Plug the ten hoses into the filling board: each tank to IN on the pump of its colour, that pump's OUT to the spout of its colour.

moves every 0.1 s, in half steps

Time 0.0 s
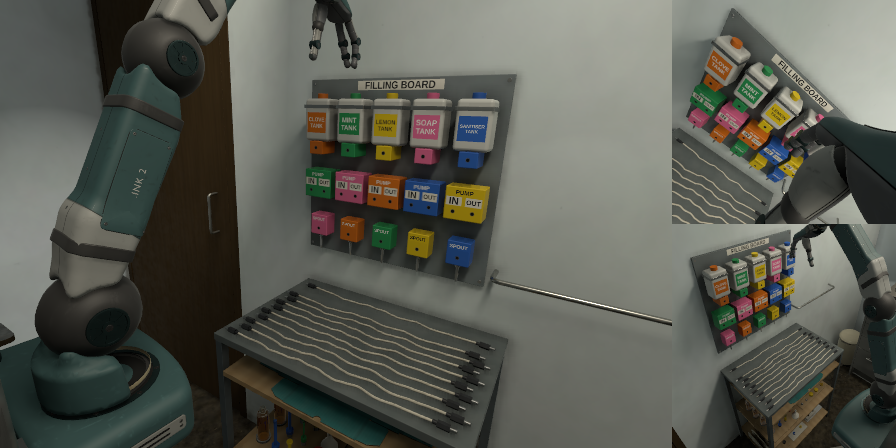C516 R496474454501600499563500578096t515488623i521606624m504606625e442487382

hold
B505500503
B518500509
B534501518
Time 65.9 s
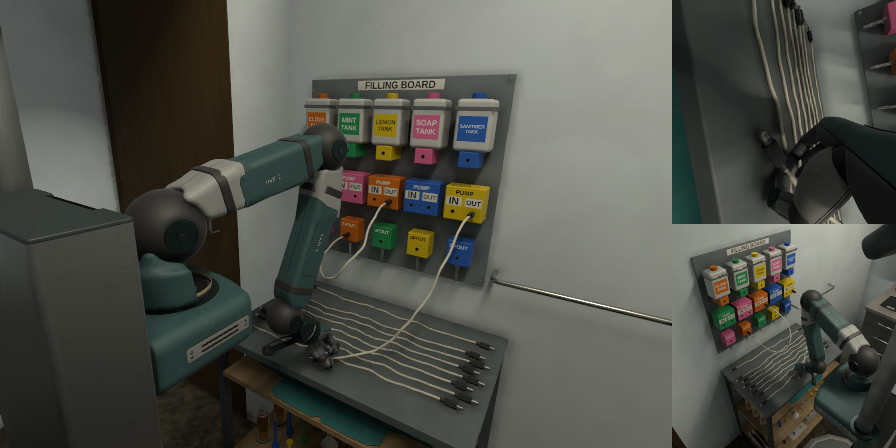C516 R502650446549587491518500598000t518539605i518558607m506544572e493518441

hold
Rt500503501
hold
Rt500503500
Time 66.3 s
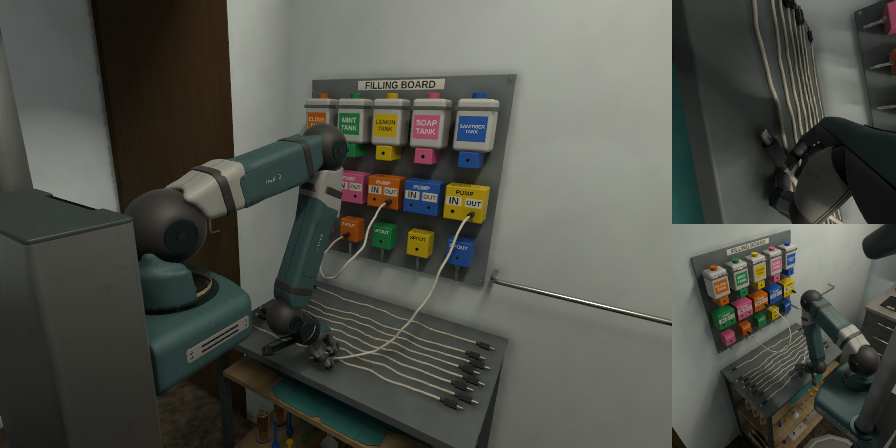C516 R502650445549587491518500598000t517541606i518559607m506544574e493518441

Rt500504500
hold
Rt501499500
Rt501502498i501497499m500500499
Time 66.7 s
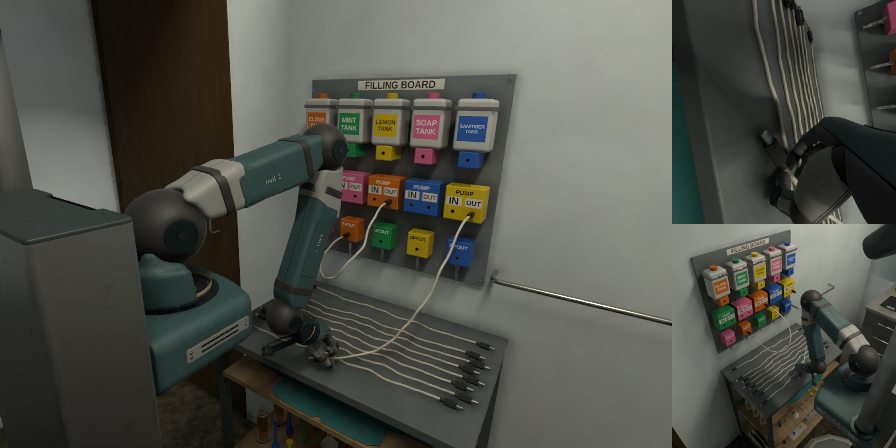C516 R502650445549587491518500598000t517542607i518560607m506544574e493518441

Rt501505497i501494498m500500497
R502504498500502502500t501507496i501493497
R502502498502510509500m500500497
R503502497504520517500m500500497
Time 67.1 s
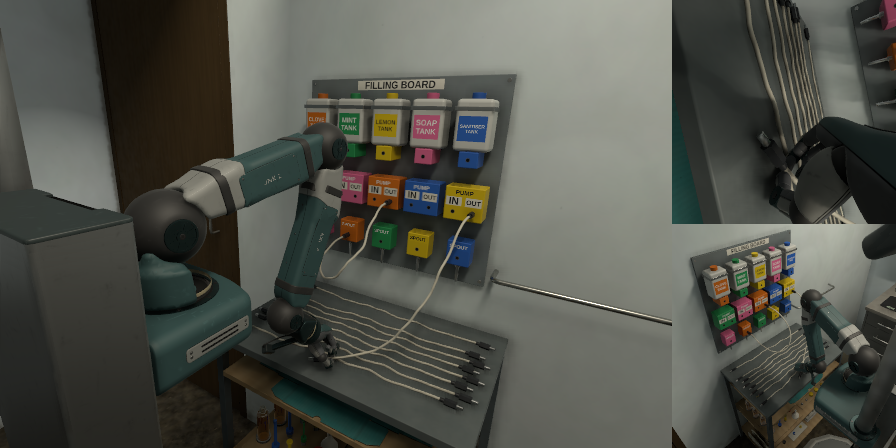C516 R502650446545589491522499597000t517542606i518559607m506544570e493518440

R505502497507526524500m500500497
R505502497507528524500m500500497
R505502497509528523500m500500497
R505502497509528523500m500500497
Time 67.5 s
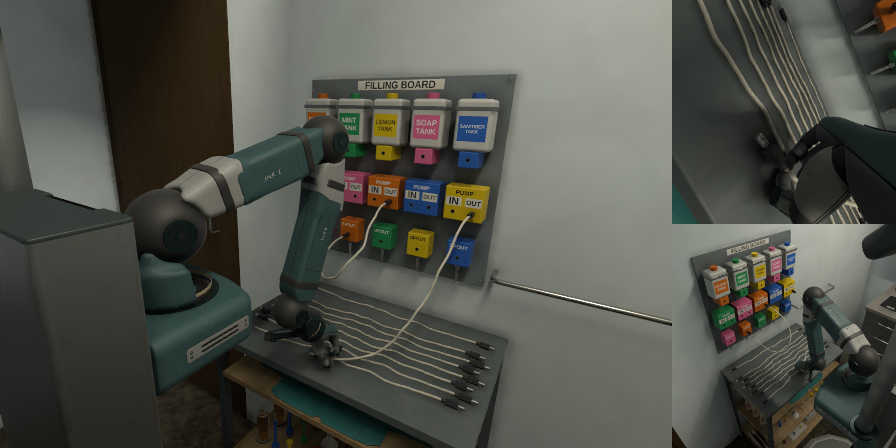C516 R501651445528595490541498591000t517542606i518559607m506544566e493514438

R505502497509530523500m500500497
R505502497510530521500
R503502497512530519500m500501498
R503502497512530519500
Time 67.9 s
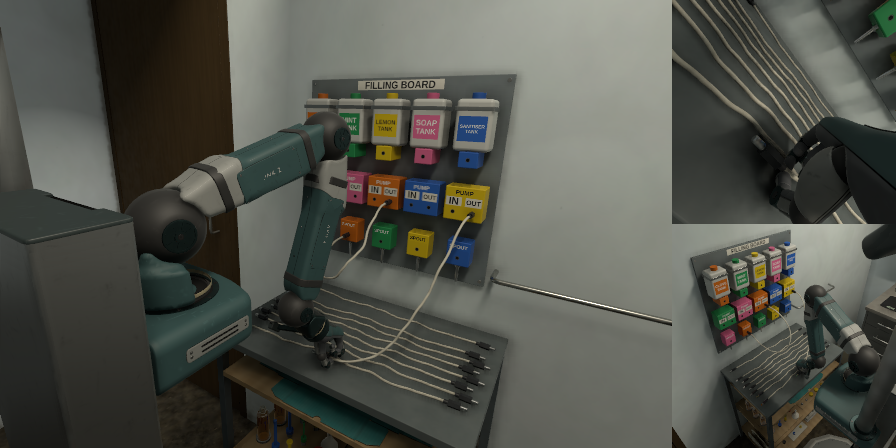C516 R501651445513599494559498580000t517542606i518559607m506545563e494513436

R503502497512530519500
R503502497513532517500
R503502497515532517500
R501502496515532516500
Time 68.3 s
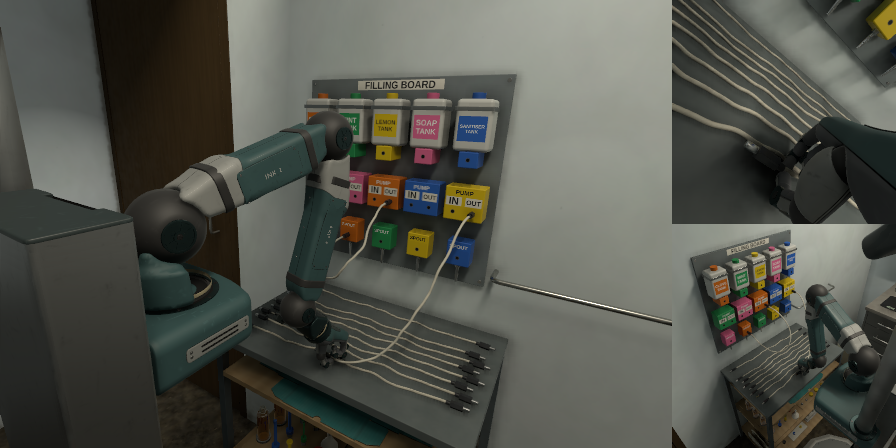C516 R501651445500600502576498565000t517542606i518559607m506545563e495512435

R501502496515530516500
R501504496517530514500
R500504498518530512500
R500502498520530512500
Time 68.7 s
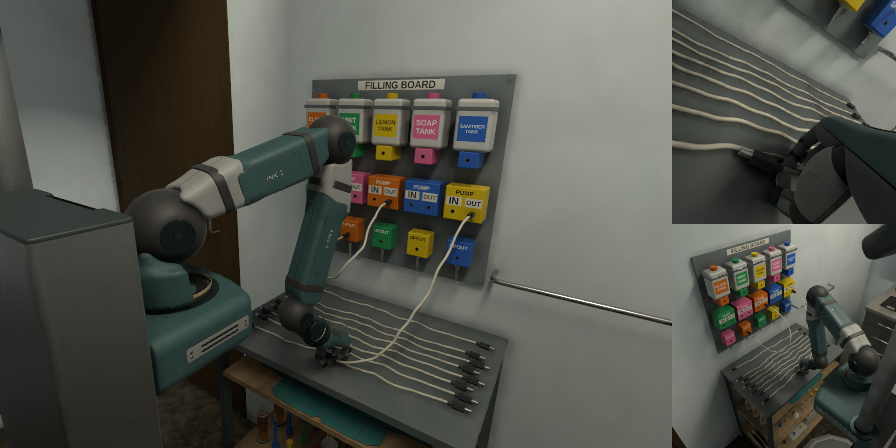C516 R501651445494599514586498550000t517542606i518559607m506545563e497514435

R501502496520530512500
R501504496520530511500
R501504496522530511500
R498504498520528511500
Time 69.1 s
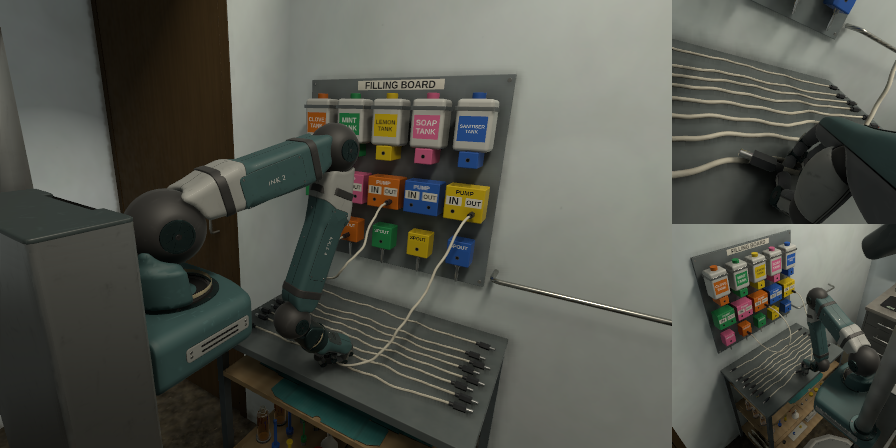C516 R500651446491594532596499529000t517542606i518559607m506545563e498518434

R498504498513518507500
hold
hold
Ri501494498
Rt501503498i501496499m500499502
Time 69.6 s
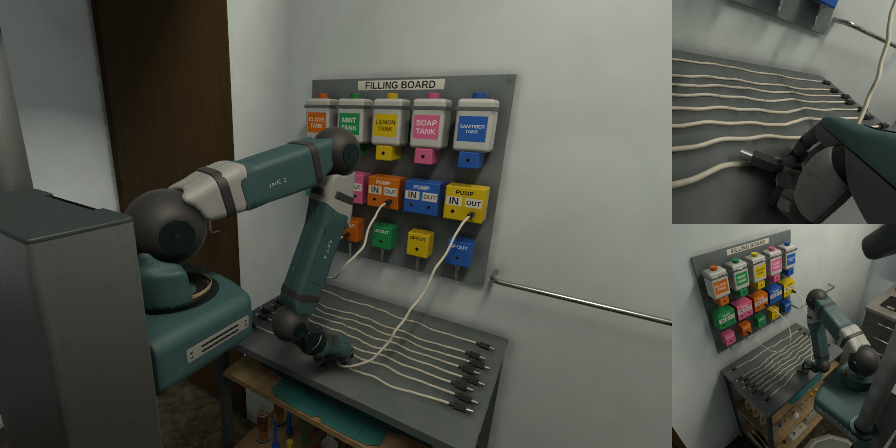C516 R500651446491593536597500524000t517542606i518559607m506545563e499520435

Rt501496500i500499500m500500506
Rt500492501i499502501m500499510
Rt500492501m500500510
Rt500493500i499503501m500499506
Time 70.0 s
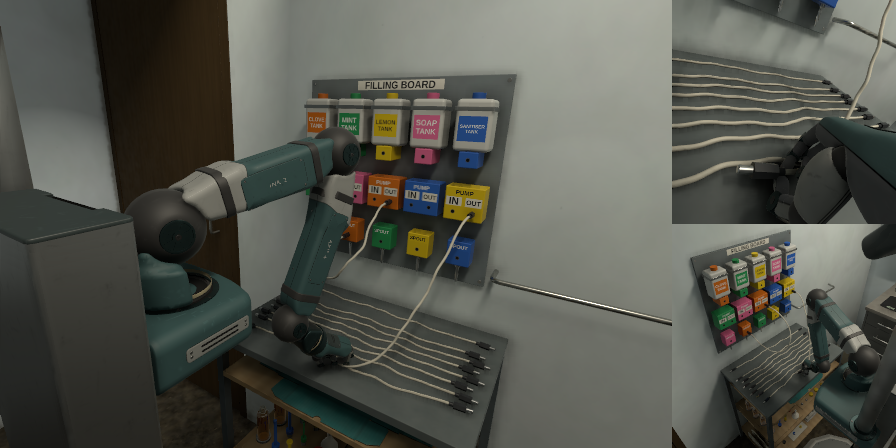C516 R500651446491593536597500524001t517535607i518559607m506543572e499520435

Rm500500505
Rt501497500i499502502m500501503
R500502500i499502502
Rt501500500i499502502
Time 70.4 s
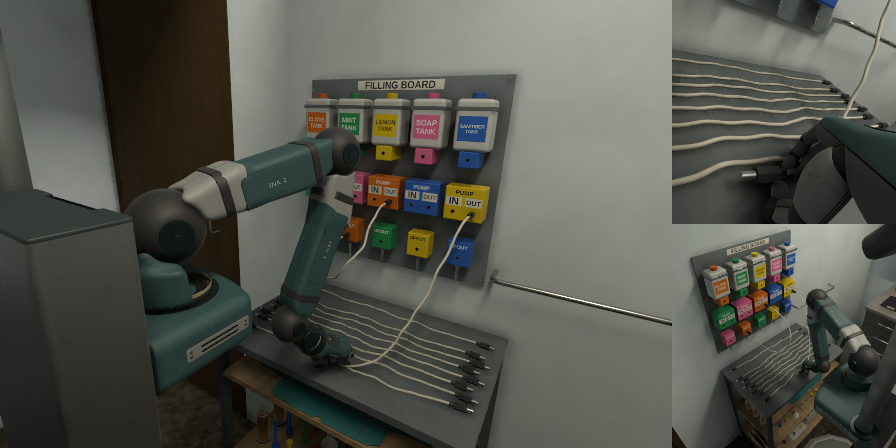C516 R500651446491593536597500524006t517531606i518560608m506543576e499520435

Ri499502501
Rt501501500
Rt501502500i499502501m500501500
Rt500499500i500497501m500500499
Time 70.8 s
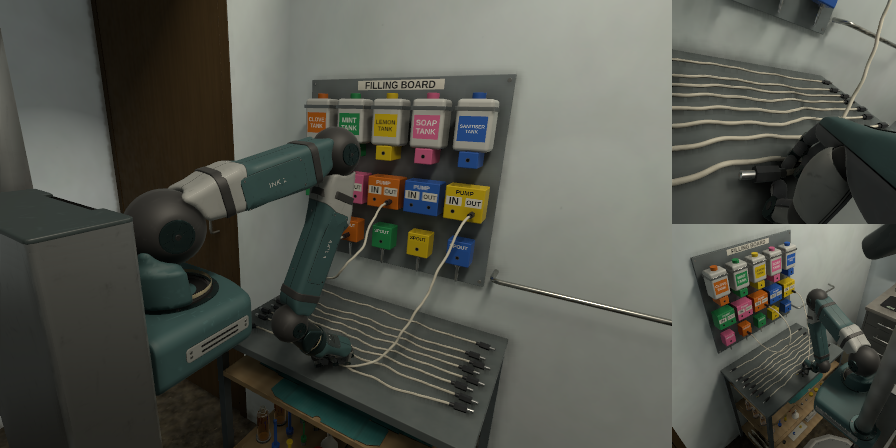C516 R500651446491593536597500524006t518531606i518560608m506544576e499520434

Rt500499500i501496501m500500499
Ri501495500
Rt500501500i500499500m500500499
Rt500505498i500496497m500500499
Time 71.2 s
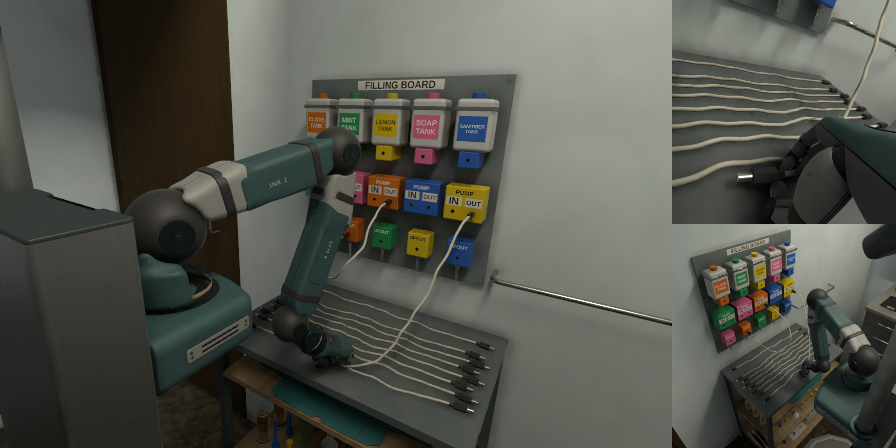C516 R501651446491593537597500524006t518530607i519558609m506544575e499520434

Rt501510496i502491495m500500497
Rt502515493i503486492m500500497
Rt502514493i503487492m500500497
Ri502489494m500500497
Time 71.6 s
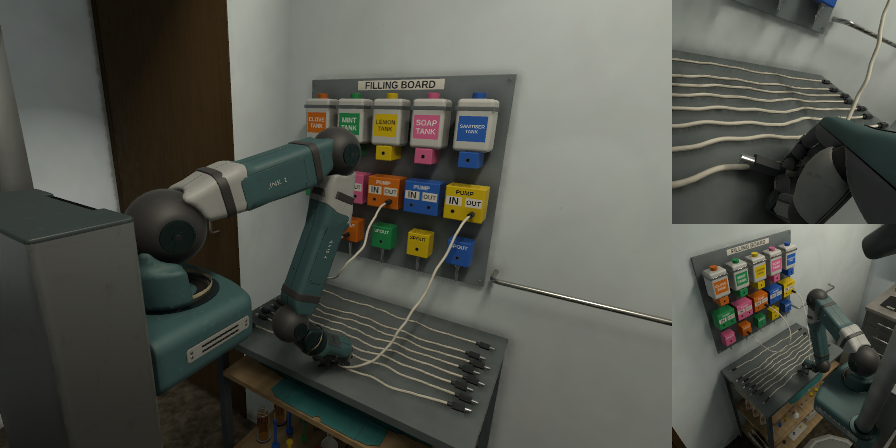C516 R501651446491593536597500524000t518538604i519553605m506544571e499520434

R498496500m500500497
R497486497t501511495i502489495m500500497
R497474497m500500497
R497462495t501512494i502488494m500500497
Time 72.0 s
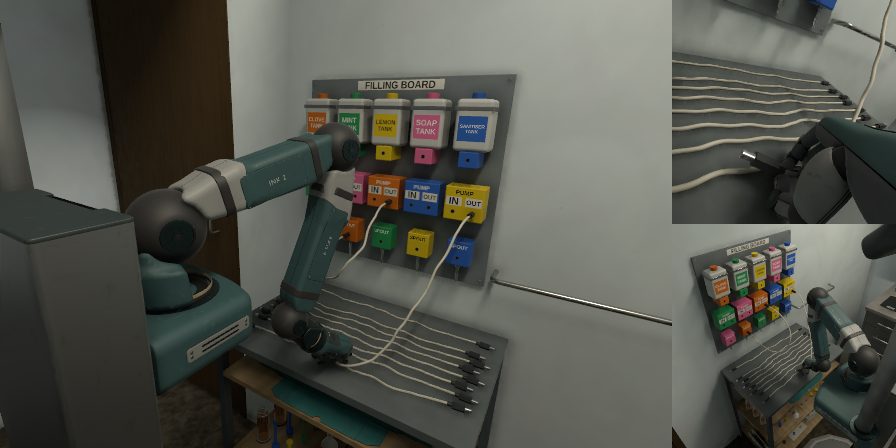C516 R500649445491593536597500524000t518538604i519554606m506544567e498517434

R497448495497502503500i502487493m500500497
R495440495497502505500
R497456495497500505500t501513493m500501498
R498482498
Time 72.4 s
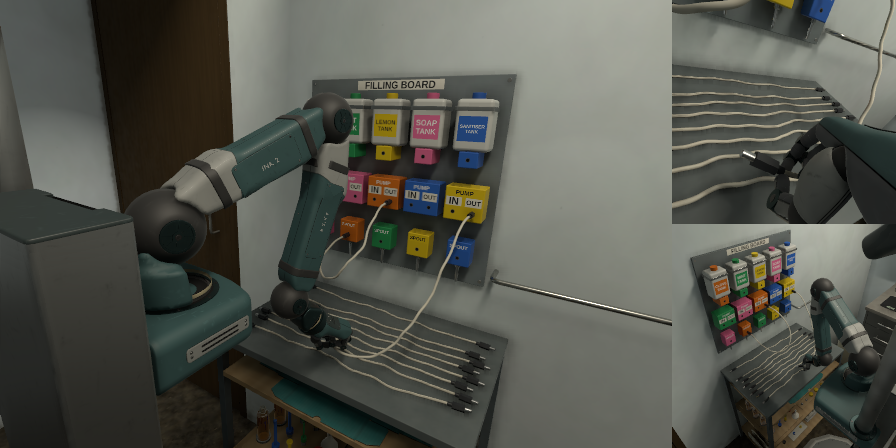C516 R499638444489593535597503523000t518538605i520553606m506544564e494504430

Rm500501499
hold
R498500500500500500500
hold
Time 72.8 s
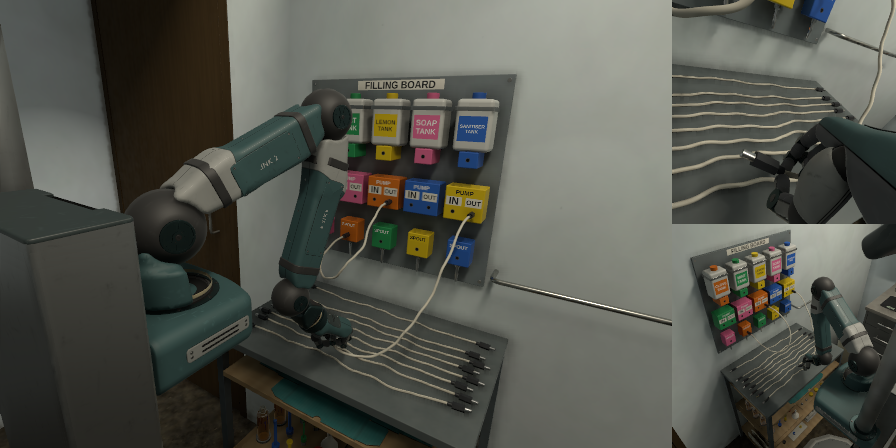C516 R499637444488593534597504523000t518538605i520553606m506545563e494503430

hold
hold
hold
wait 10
R504484501493506513500
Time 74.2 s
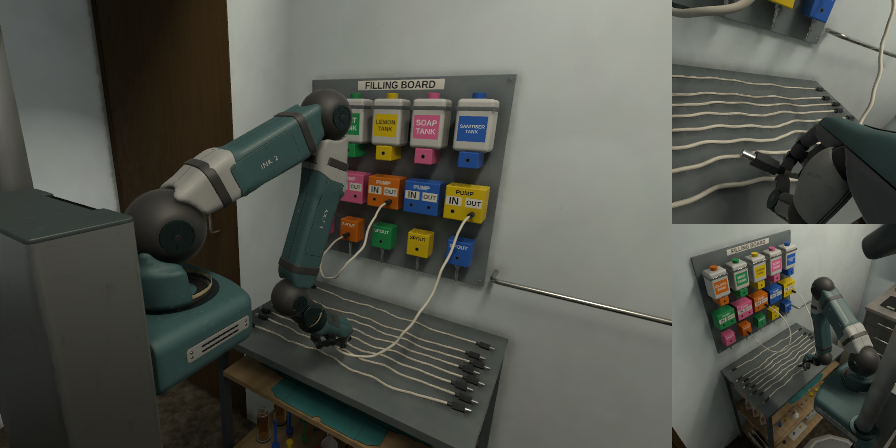C516 R499638444488593534597504523000t518538605i520553606m506545563e494503430

R508466500486512526500
R509454498483514531500
R507448495485516532500
R510432494490522528500
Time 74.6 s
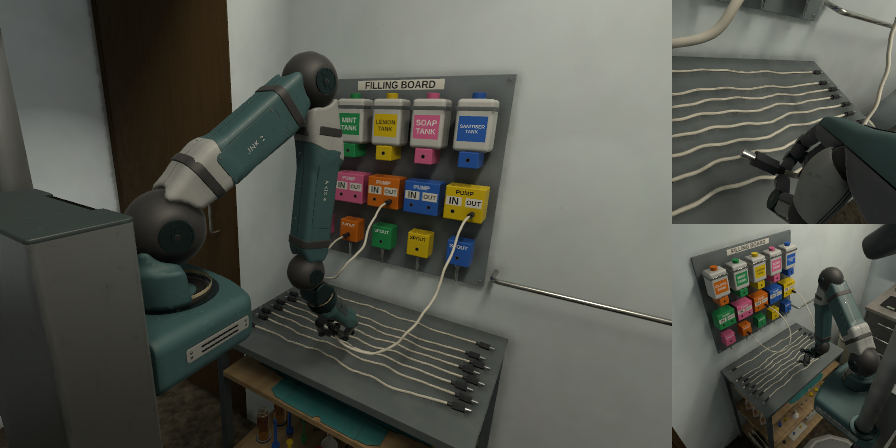C516 R500631444475593528596522514000t518538605i520553606m506545563e486487421

R512414492495530525500
R513402488500534520500
R513398488501534516500
R518396494503534515500
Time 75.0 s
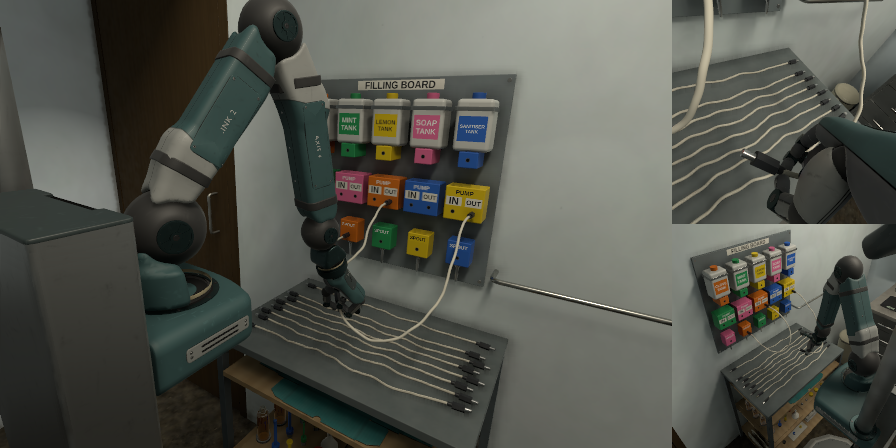C516 R502612442466588532592538493000t518538605i520553606m506545563e470470407

R527394498506536511500
R535394499509536506500i502487493
R539394500512534501500
R542398503515532495500
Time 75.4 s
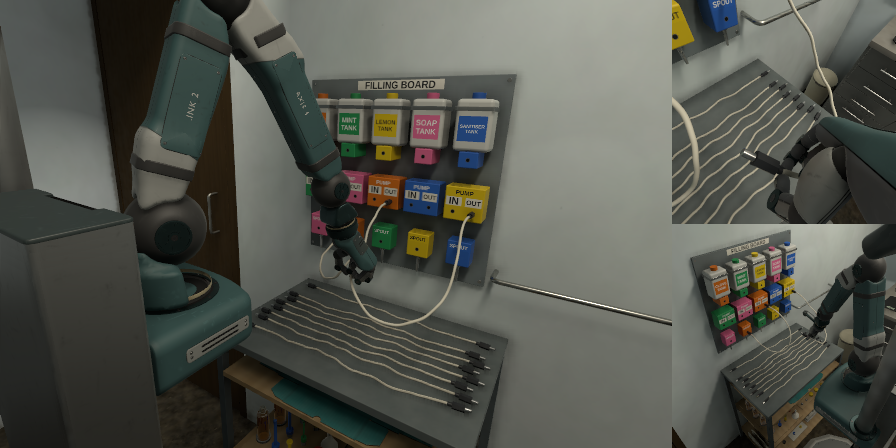C516 R508590442471584545585544472000t518538605i519553606m506545563e454461393

R545400508518530492500
R551410519520528492500t501512494i502488494
R560424533518526494500t501508496i501492496m500500499
R570454554514522501500t501506498i501494498
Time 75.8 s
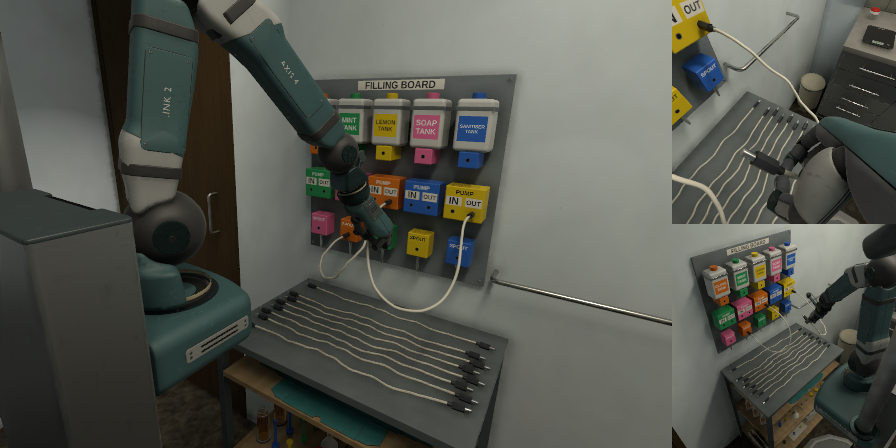C516 R520568446488578562579545459000t518537605i519553607m506545563e445459387

R577484572507516508500t501508496i501492496
R576512582499508512500t502509495i502491495
R570532585495502513500t502511494i502489494
R560548584493498513500t502513493i503488493m500500501
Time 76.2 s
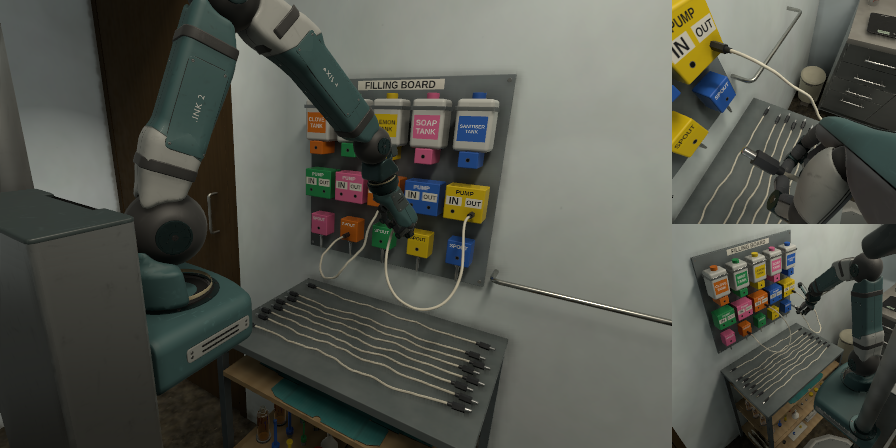C516 R534568460487576564573551454000t517537606i519553607m506545562e461464399

R554560581491496512500t502514492i503487492
R547574578492494510500t502515492
R540584570494494507500
R532592560497494503500
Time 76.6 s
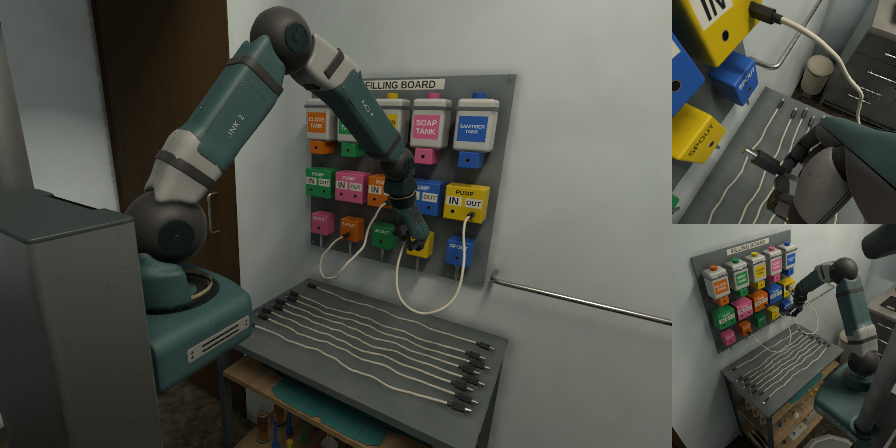C516 R545581476478578559570555454000t518537606i519553607m506545563e478477414

R527594553498496502500
R521586543500496502500
R517572536
R508542520500498500500
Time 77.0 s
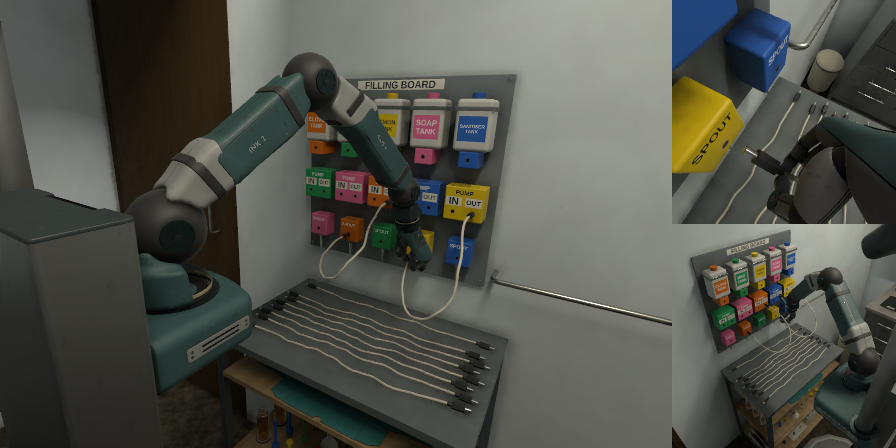C516 R550601488474578557570555455000t518537606i519553607m506545563e488490424

hold
R500500498t502513493i503488493
Rt501509496i502491496m500500499
Rt501506497i501494497
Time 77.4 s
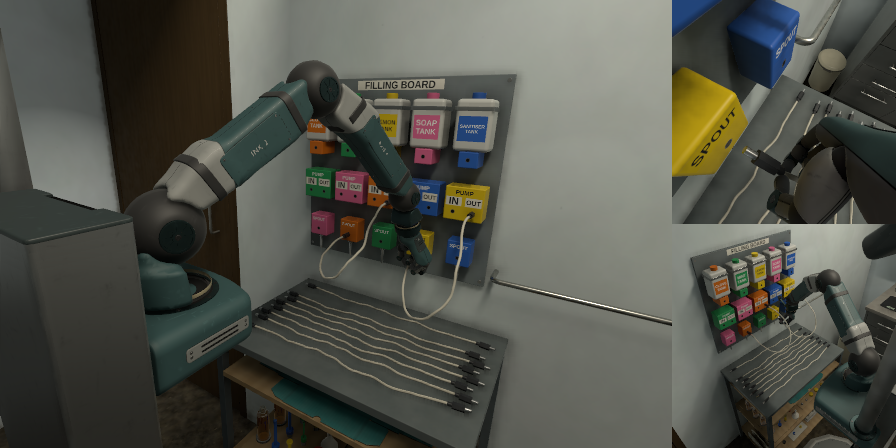C516 R551603489474578557570555455000t517537606i519553607m506545563e488492425

hold
hold
Rm500500501
hold
hold
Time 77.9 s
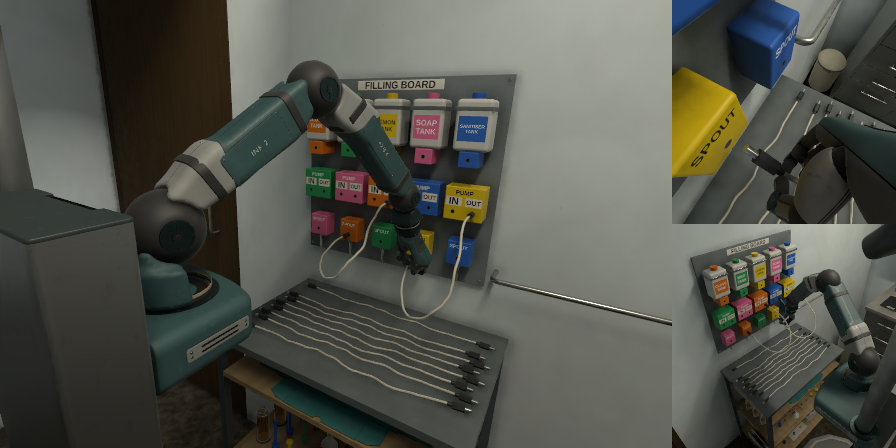C516 R551603489474578557570555455000t517537606i519553607m506545563e488492425

R498500510500504502500
R498500518499506504500
R502500519
R505498513
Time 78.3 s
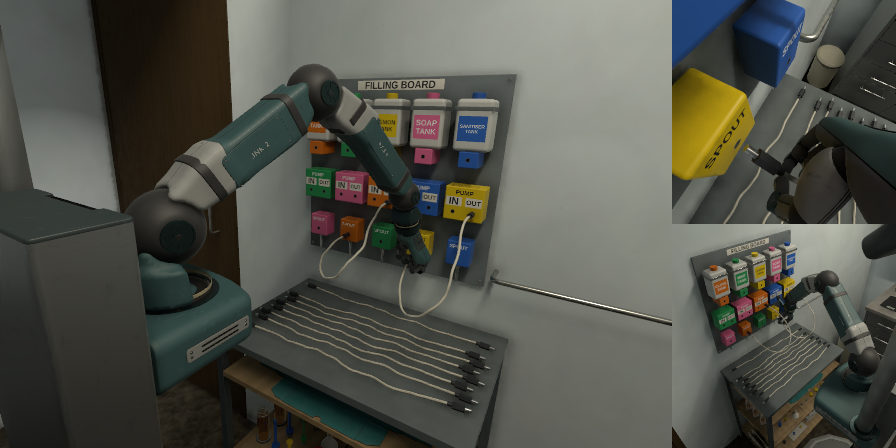C516 R551603491474578557568557453000t517537606i519553607m506545563e489493426

R506500511500500500500
R508500512
R506500510
hold
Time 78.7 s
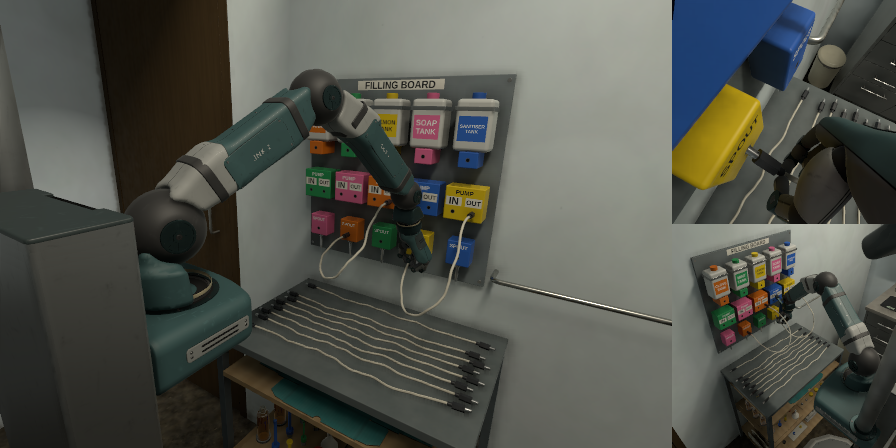C516 R552603494474578557568557453000t517537606i519553607m506545563e489495428

hold
Rt501509496i501492496
Rt502510495i502491495
Rt502512494i502489494
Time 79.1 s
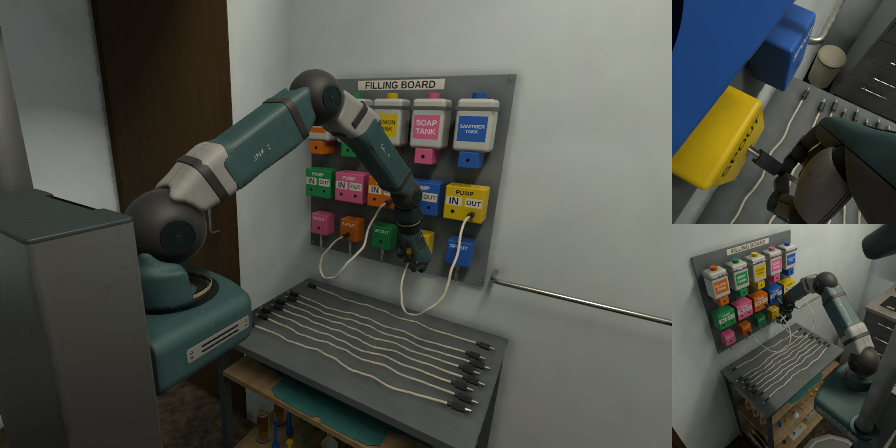C516 R552603494474578557568557453000t517537606i519553607m507545563e489495428

R500498500t502514492i503488492
R500488498502500498500t502515491i503486491
R501474496505502495500
R503466495508504493500
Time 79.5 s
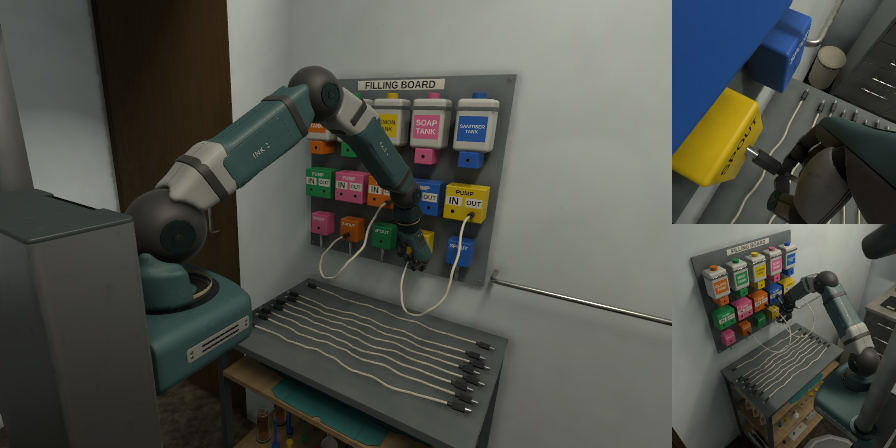C516 R552601493476577558568556454000t517537606i519553607m506545563e488493427

R505464497508504493500
R510474508
R516488522
R518496529500498500500
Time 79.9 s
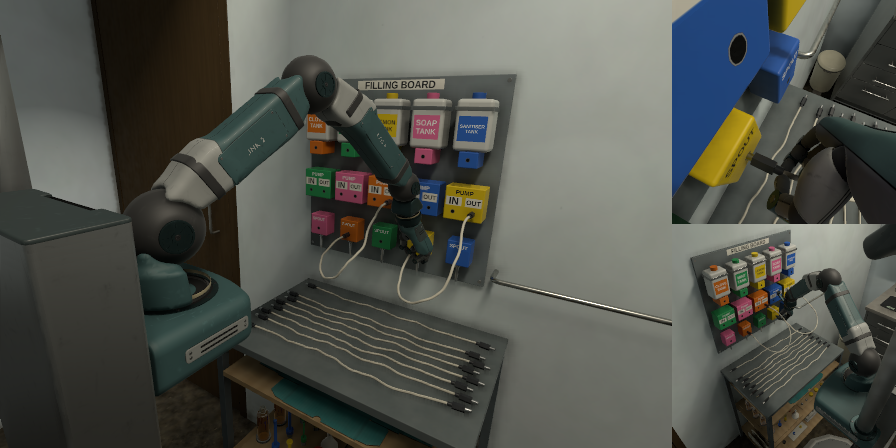C516 R553596493479576561569556454000t518537605i519553607m507545563e487490425

R516498528
R518498530
R518500529500498498500
R518498529t505513495
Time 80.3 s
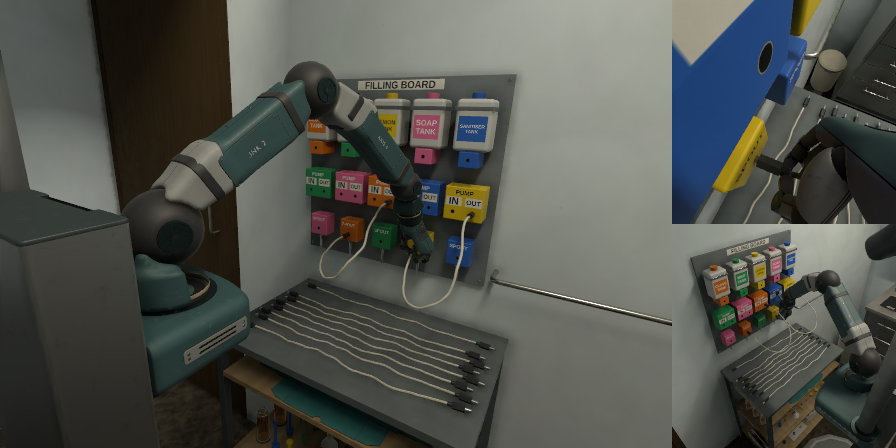C516 R554596495479576561569556454000t514539603i519554607m506545563e488492426

R516496530500496498500
R516494530
R516490528
R514492519500498498500
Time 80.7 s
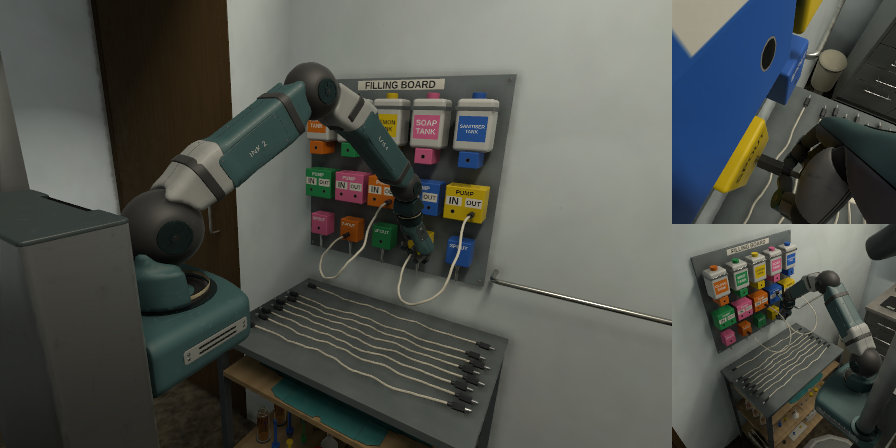C516 R554597495479576561569556454000t515540605i519553606m507545562e488493427

R510494508
R505496503500498498500
R502496500
R502496500
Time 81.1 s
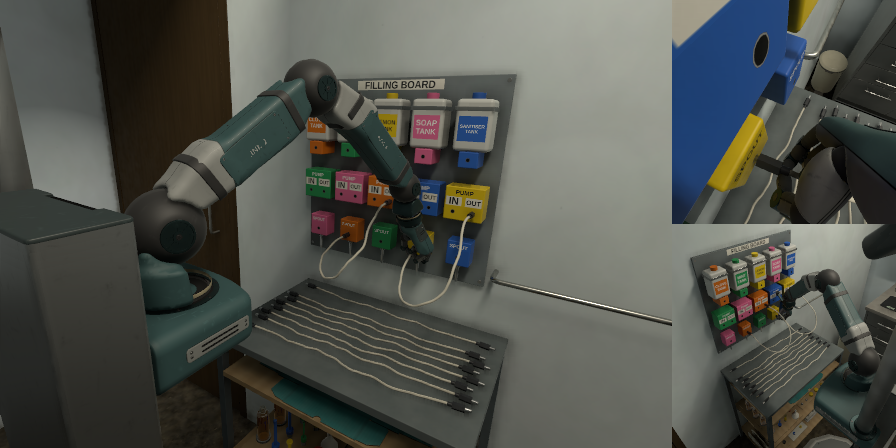C516 R554597495479576562569556455000t516540605i519552606m507545562e487491426

Rt503513492i503486492
R504494501
R506494501500500500500
Rt503514491i503486491
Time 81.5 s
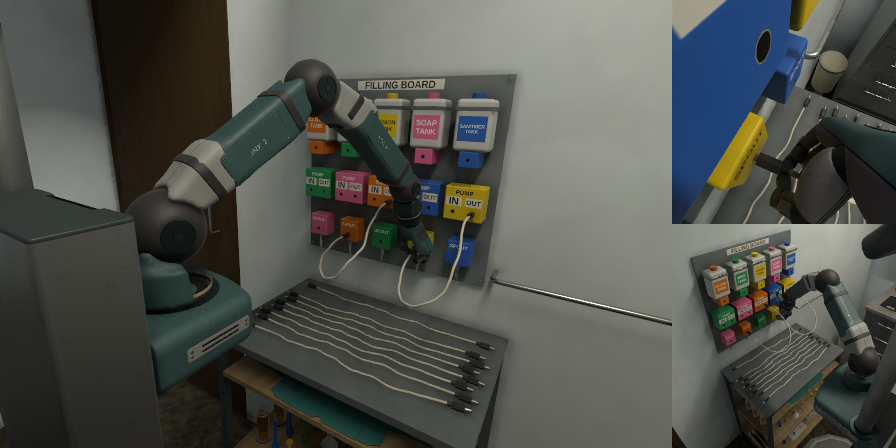C516 R554597495479576561569556455000t517541606i519550607m507545562e487491426

R504494501
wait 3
R504494501
hold
Ri503486490
Rt503511493i502491493m500500502
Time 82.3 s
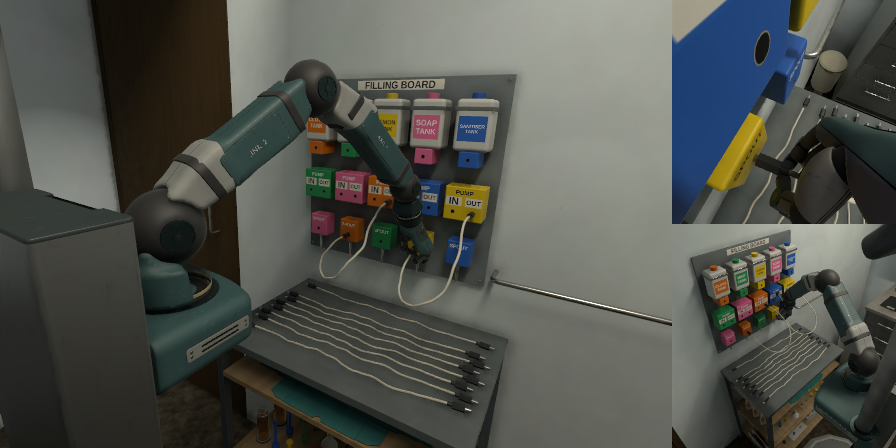C516 R554597494479576561569556454000t517541606i519550607m507545562e487491426

Rt502501498i500502498m500499507
R504494501t501492501i499510500
Rt501491502i498511500m499500510
Rt501491501i499509500m499500509
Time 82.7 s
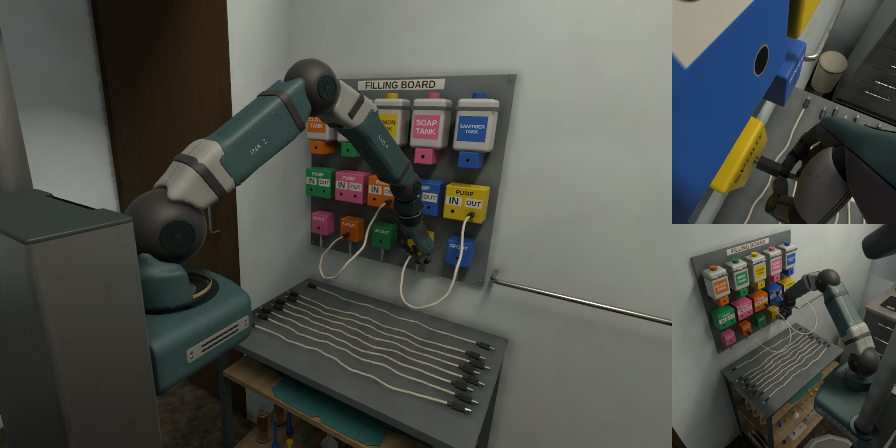C516 R554596494479576561569556455004t518533607i518561607m506543571e487491426

Rt500497500i499505500m500500506
Rt500500499i500501500m500500502
Ri500498500
R500498498
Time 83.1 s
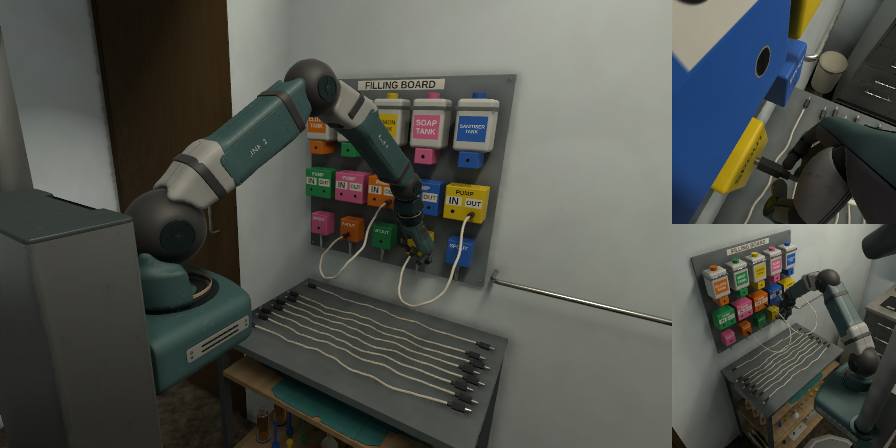C516 R554596495479576561569556455006t518532606i518563608m506543575e487491426

hold
R500496498
R500498498
hold
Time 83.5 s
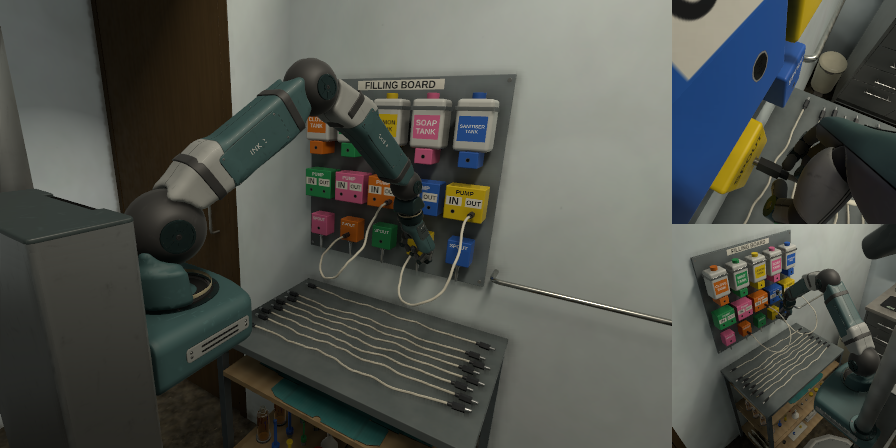C516 R554596494479576561569556455006t518532606i518562608m506543575e487491425

hold
hold
hold
hold
R495502493
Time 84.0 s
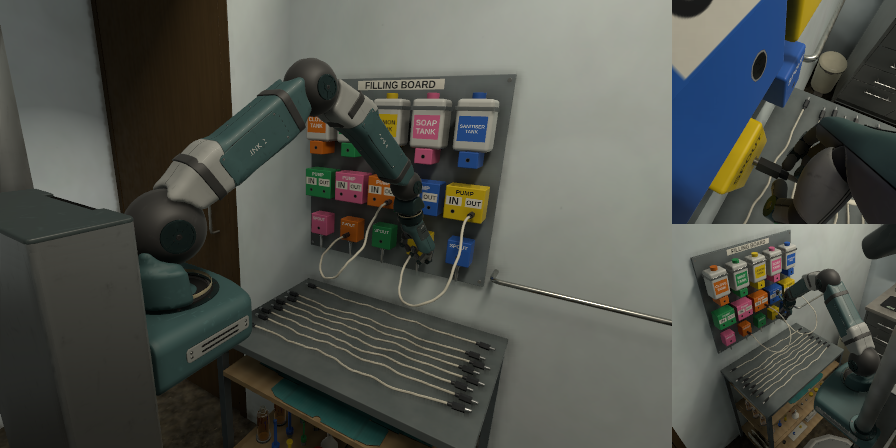C516 R554596494479576561569556455006t518532606i518562608m506543575e487491425

R492504488500498498500
R494504490
hold
hold
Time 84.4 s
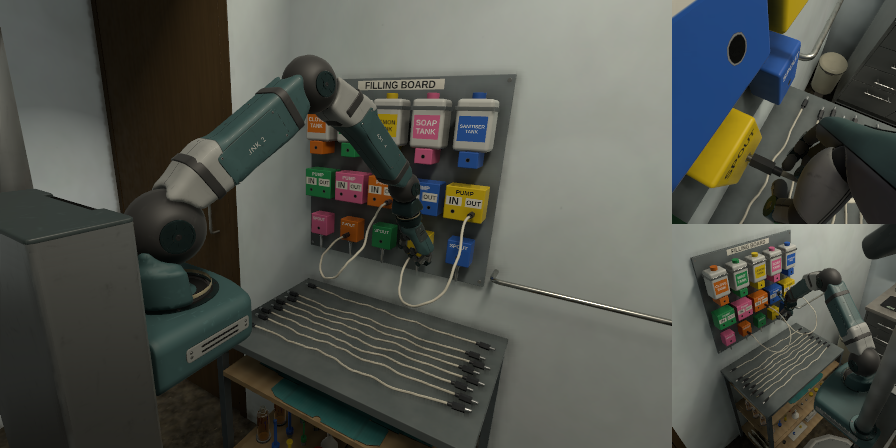C516 R553596493479576561570555455006t518532606i518562608m506543575e487490425

hold
R500500498
hold
Rt500504500i501495500
hold
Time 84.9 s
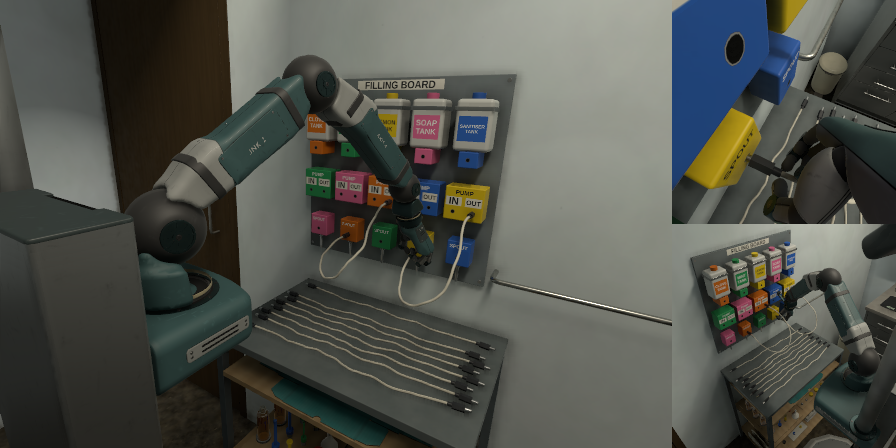C516 R553596492479576561570555455003t518534606i518560608m506543575e487490424

Ri501495500
Rt500502500i500495500
Ri500495500
Rt500502500i500499500
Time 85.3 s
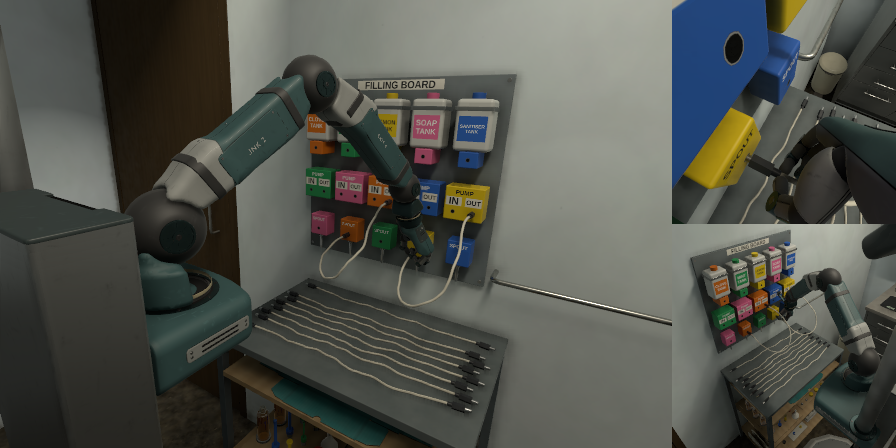C516 R553596492479576561570555455000t518536607i519555609m506543575e487490424

Rt500502498i501496497m500500499
Rt501506496i502492495m500500497
Rt501506496
Ri501492496m500500497
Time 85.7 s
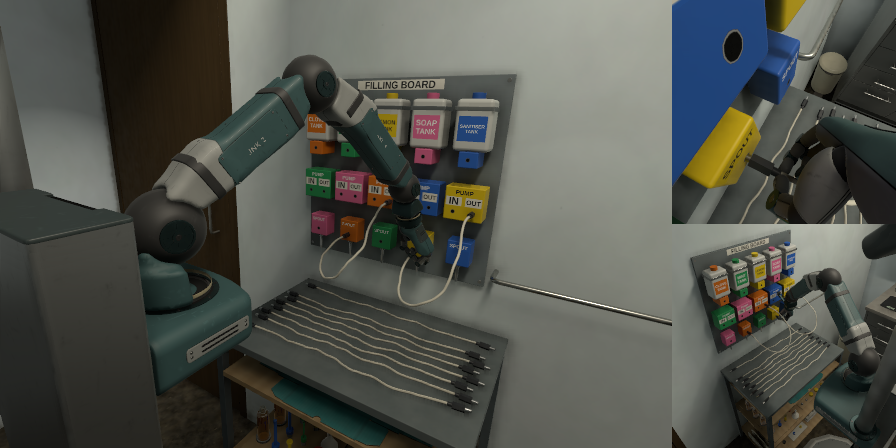C516 R553597492479576561570555455000t518537606i520554608m506543572e487490424

Rt500507496i501491495m500500497
Rt500509495i501490494m500500497
Rm500500497
Rt501511494i501488493m500500497
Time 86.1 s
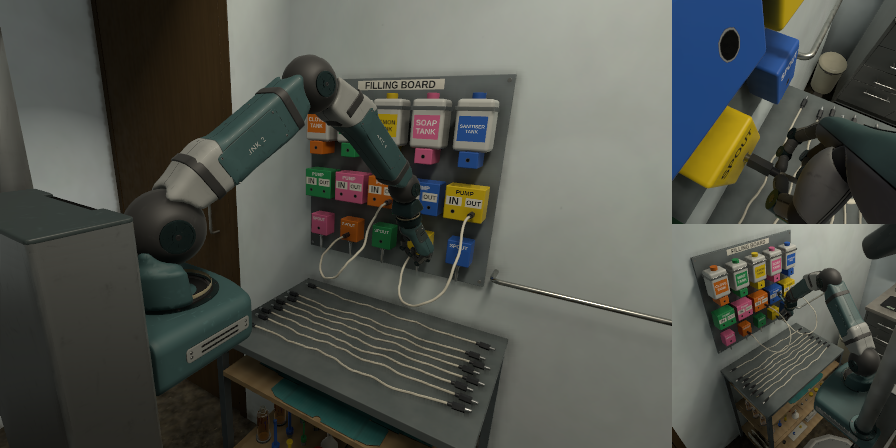C516 R553597492479576561570555455000t519537606i525553608m506543568e487490424

Rt501513493i497488492m500500497
Rt501515492i498486491m500500497
R500496502t501511494i501489493m500500497
R502494502t501508496i501492495
